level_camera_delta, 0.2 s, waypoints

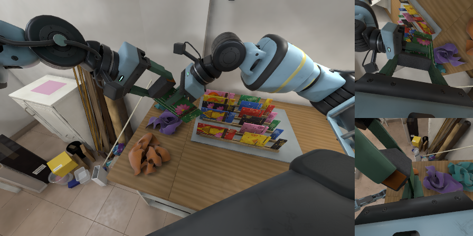R -25 273 331, -67 74 4, 7 0 100, 4. L -53 205 317, 69 61 39, -68 74 4, 74. Base. Camera 506, 0 73 68, 100 0 0

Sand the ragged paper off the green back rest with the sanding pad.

R498501499499500500497 L460546502498500500490 B500500500
